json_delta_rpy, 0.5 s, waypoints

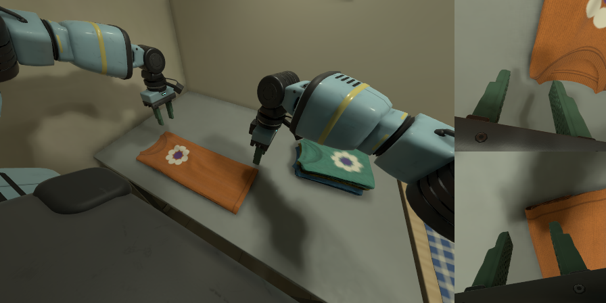R 520 94 884, -10 0 -99, -99 0 10, 42. L 521 491 884, -9 -1 -100, -100 0 9, 45. Base. Head 29 49. Camera 200 37 1254, 58 32 -75, 48 -88 0

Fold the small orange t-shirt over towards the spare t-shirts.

{"right": {"position": {"x": 0.3, "y": 1.5, "z": 1.6}, "rotation": {"roll": -0.1, "pitch": -2.0, "yaw": 5.2}}, "left": {"position": {"x": -50.4, "y": 0.2, "z": -0.4}, "rotation": {"roll": -1.2, "pitch": -6.1, "yaw": 5.8}}, "head": {"pan": 0.1, "tilt": 0.0}}
